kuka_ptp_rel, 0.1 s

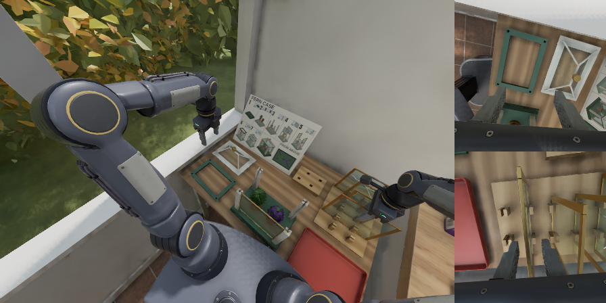R joints 16 26 3 99 -26 54 -73, 449 -329 145, -2 0 -100, 97 -25 -2, 32. L joints 10 7 6 99 -21 74 -96, 402 318 285, 0 0 -100, 99 -12 0, 68. Torso joints 531. Base. Camera 40 37 740, 56 31 -77, 48 -88 0

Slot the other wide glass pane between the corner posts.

R: PTP_REL {A1 0.04, A2 0.03, A3 0.01, A4 -0.07, A5 0.03, A6 0.06, A7 -0.06}
R: GRIP(0.0)
